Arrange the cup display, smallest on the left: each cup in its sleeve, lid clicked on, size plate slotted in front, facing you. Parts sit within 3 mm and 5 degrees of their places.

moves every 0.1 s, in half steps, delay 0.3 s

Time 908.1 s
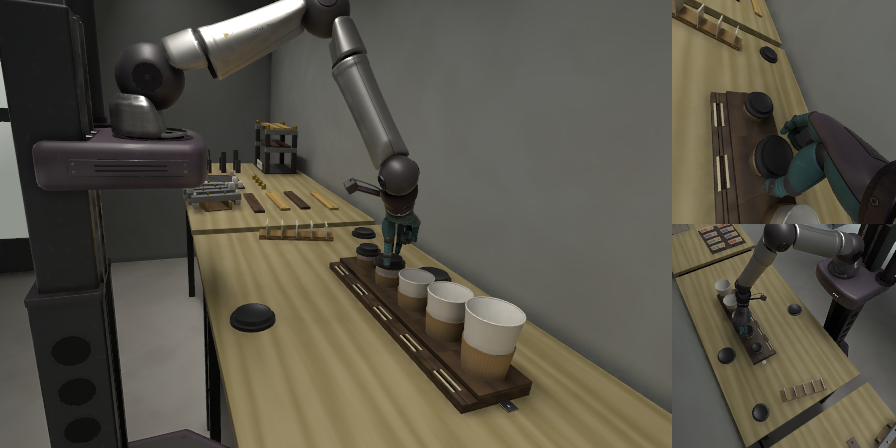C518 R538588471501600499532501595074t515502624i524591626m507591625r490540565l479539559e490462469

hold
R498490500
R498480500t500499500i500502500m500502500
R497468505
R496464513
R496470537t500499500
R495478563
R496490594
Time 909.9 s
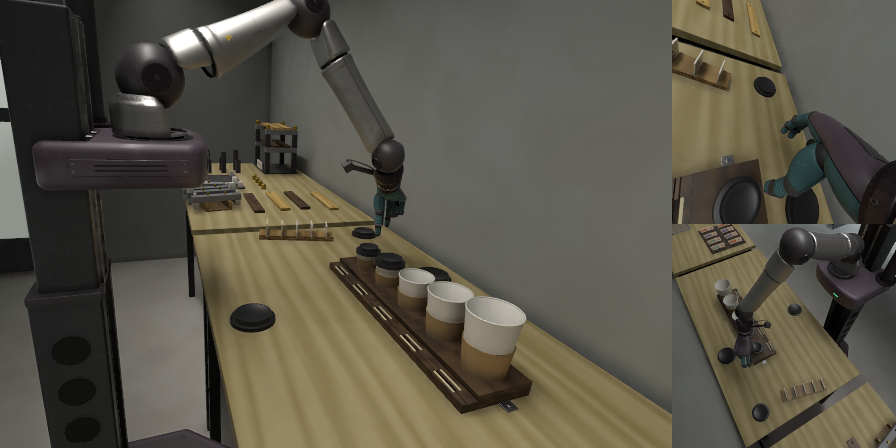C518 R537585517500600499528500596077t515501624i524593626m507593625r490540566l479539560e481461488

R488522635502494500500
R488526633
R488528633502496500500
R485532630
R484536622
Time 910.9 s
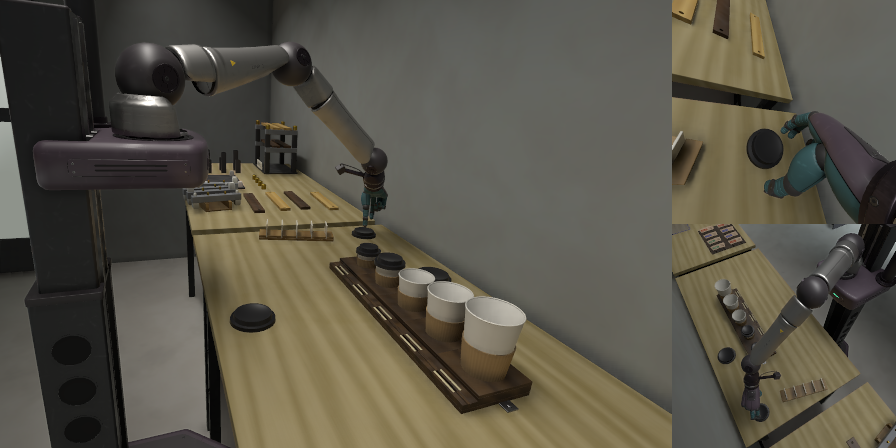C518 R532597570500600500522500598077t515501624i524593626m507593625r490540566l479539560e471486511

R498512500
hold
hold
hold
hold
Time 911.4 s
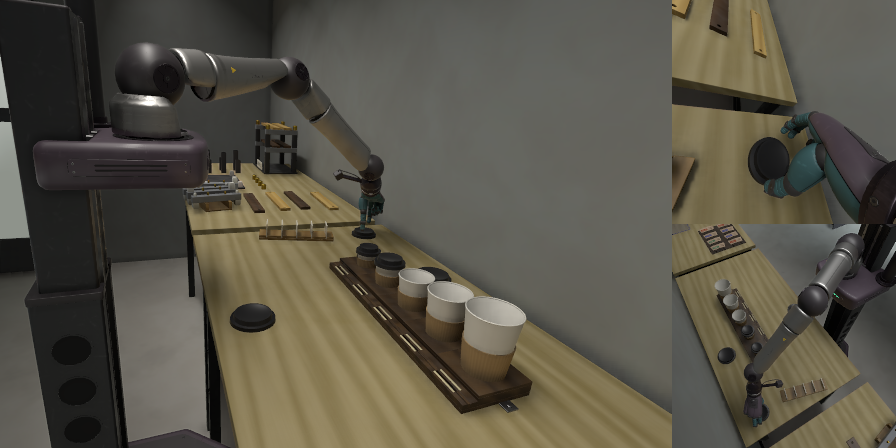C518 R532602575500600500522500598077t515501624i524593626m507593625r490540566l479539560e470494513

hold
hold
R499496496
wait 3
R499504496t500501500
R501512494t500505500i499498500m500497500l500500499
R501520494t500503500l501500500
R499522494t500505500l500500499
R499520496t500504500i500496500m500496500l500500501
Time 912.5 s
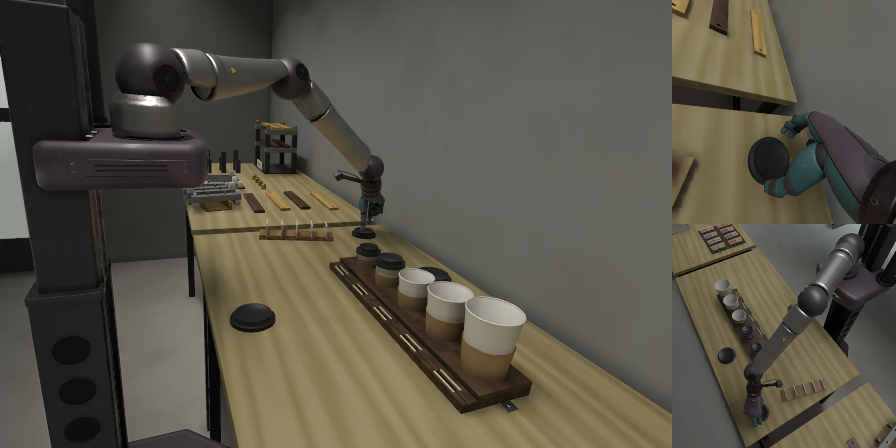C518 R532602575500600500522500598077t515501624i524593626m507593625r490540566l479539560e470494513

R497514496t500505500i500496500m500495500
R500506498i500496500m500495500
Rt500501500i501500500m500499500
Rt500505500i500498500m500498500r500500499l500500499
Rt500510500i500496500m500496500r500500497l501500497
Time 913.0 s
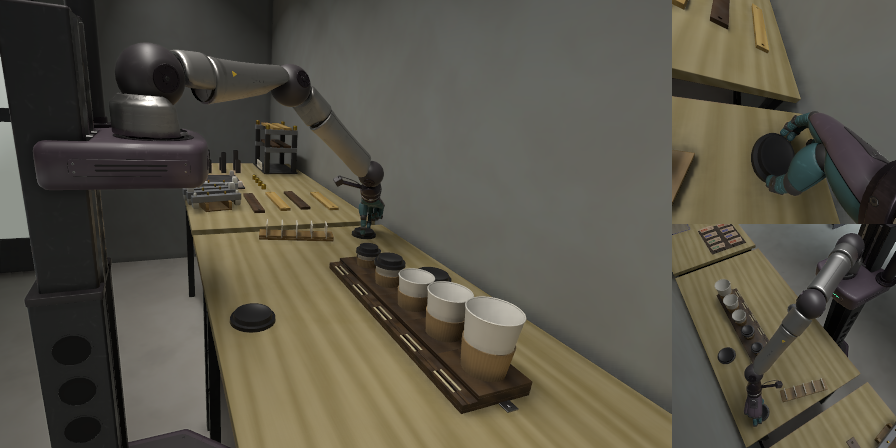C518 R532607575500600500522500598064t515508624i523588626m507587625r490540566l479539560e471498513

Rt500512499i499494500m500494499
R497496496r500500497
R497488496t501511499i500494500m500493499r500500497l501500497
R499476494t501509500i500495500m500495500
R501462478t500506500i500496500m500496500r500500497
R503452455t500504500i500497500m500497500r500501497l500500498e510438484
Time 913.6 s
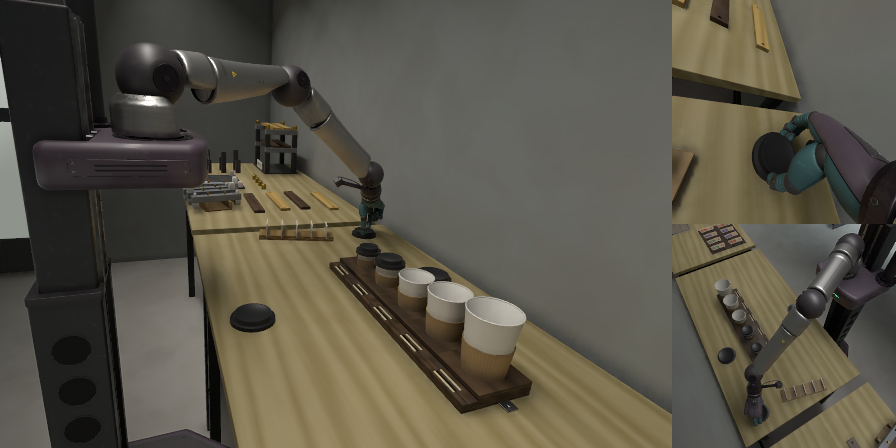C518 R532607575500600500522500598060t515511624i523586625m507585625r490540563l479539557e471498513

R506448420t500504500i500498500m500498500r500501498l500501499e520420471
R508448392t500503500r499501500e524412460
R511450371t500504500l500501501e527414451
R511454361t500506500m500497499e528420445
R513458356t500508500i499497500m500496499e529430441
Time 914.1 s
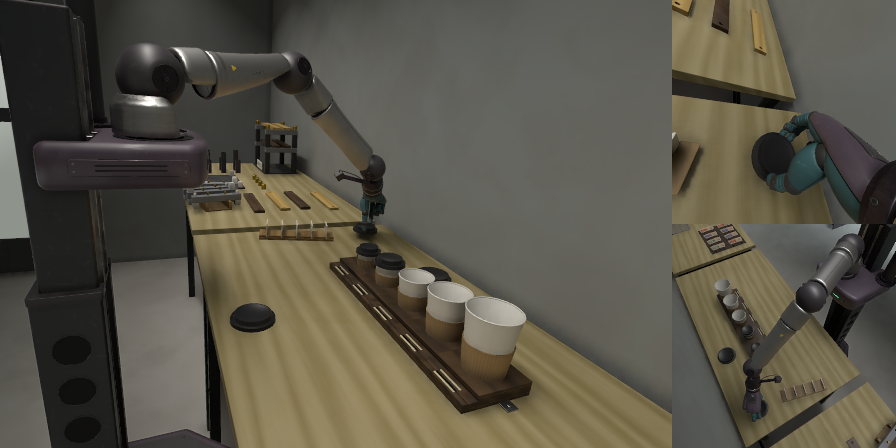C518 R533600569500600500522500598061t515510624i524586625m507585625r490541559l479539554e472489511

R515460356i499496500r500501499l500500499e527438439
R515462356r500501498l500501498e527446437
R516464356498498500500e525452438
R516466354
R518466354
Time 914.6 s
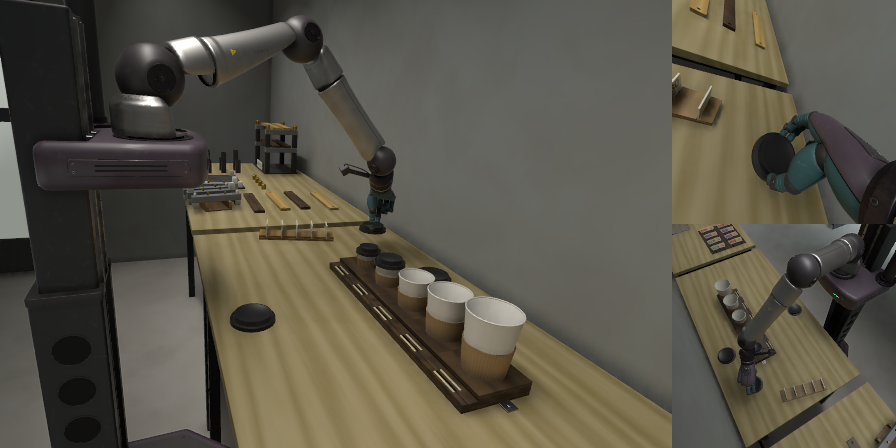C518 R535591542500600501522499598060t515510625i524586625m507585625r490541560l479540554e478472499

R518468354
R518468354
R518472354500498502500
R520472353
R520474353
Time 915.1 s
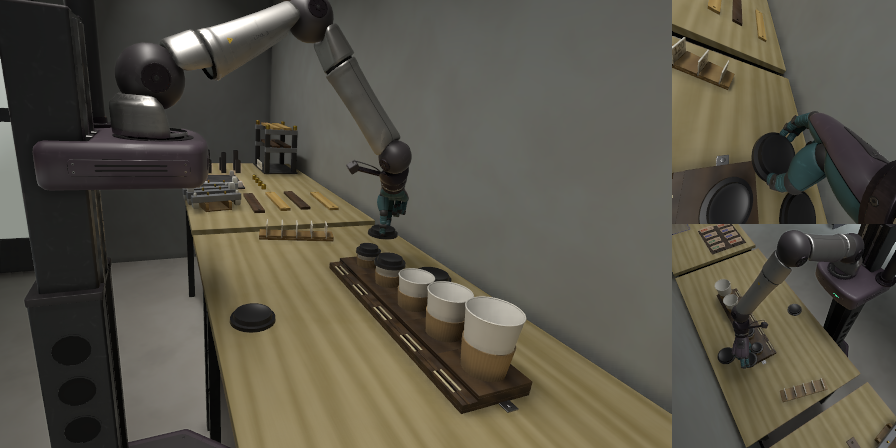C518 R539584512500600500521500598060t515510625i523586625m507585625r490542558l478541553e483462486

R520476353500498500500t500506500i500497500
R520478353
R520482353500498500500
R518488354t501510499i500496500m500496500
R517494360500498500500t501511499i500495500m500495500r500501499l500500499
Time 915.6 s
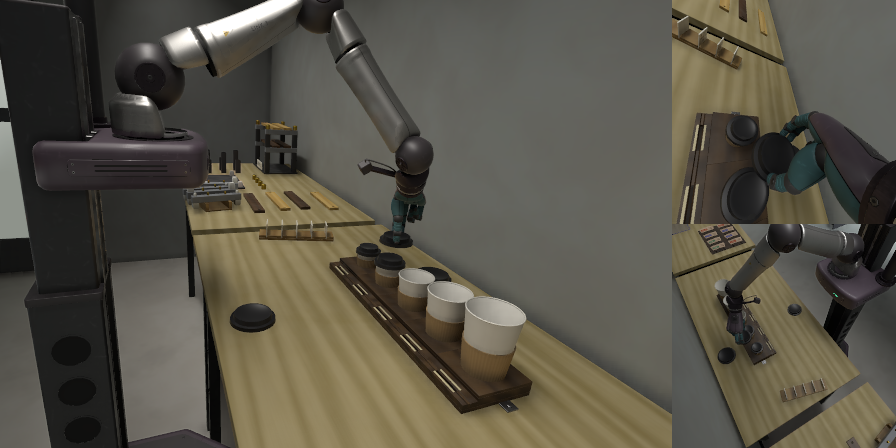C518 R543578483500600500520500598060t515510625i523586625m507585625r490542558l478541553e488460473

R514504379
R510514403t500508500i500496500m500496500r500501498
R507520438t500505500i500497500m500497500r500500499
R503522467t500504500i499498500r500499501l501500501
R500518488t500503500m500498500r500499503l501499502
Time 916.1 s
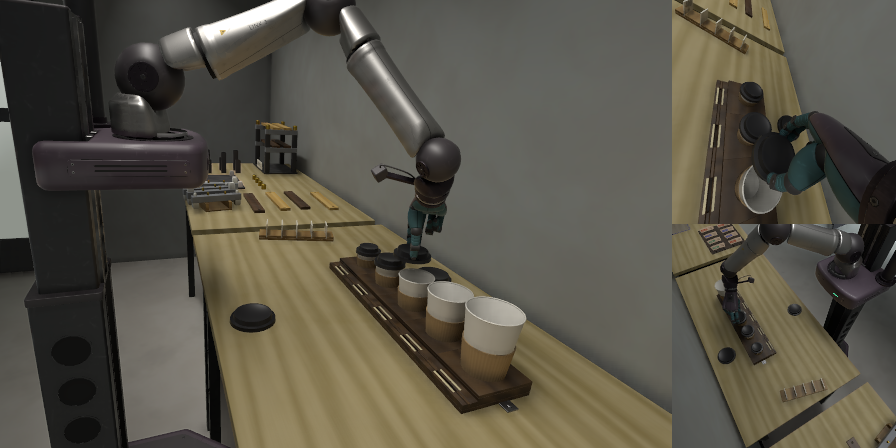C518 R547576454500600500519500598060t515510624i524586625m507585626r490543557l478541552e493463459

Rr500499503l501499503
Rt500505500i500498500m500498499r500499503
R498500500t501509499i500496500m500496499r500500501l500500501
Rt501511499i500495500m500495499r500501498l500501498
hold
